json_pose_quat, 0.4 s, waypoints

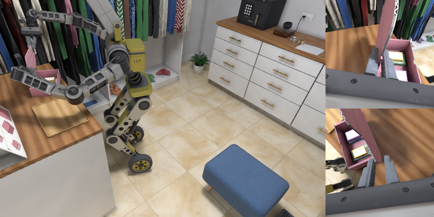R 576 -179 1063, 16 62 -77, 98 -21 3, 20. L 565 53 1017, 5 -93 -37, -98 1 -17, 8. Base. Camera 140 1350 1676, -23 -74 -63, -96 26 4
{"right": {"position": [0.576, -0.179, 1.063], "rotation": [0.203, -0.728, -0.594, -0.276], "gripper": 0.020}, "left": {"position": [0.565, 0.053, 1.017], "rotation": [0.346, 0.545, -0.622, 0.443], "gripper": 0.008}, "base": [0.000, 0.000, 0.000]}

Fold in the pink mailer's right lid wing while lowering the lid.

{"right": {"position": [0.582, -0.187, 1.059], "rotation": [0.208, -0.747, -0.571, -0.270]}, "left": {"position": [0.565, 0.052, 1.016], "rotation": [0.345, 0.546, -0.621, 0.444], "gripper": 0.000}}
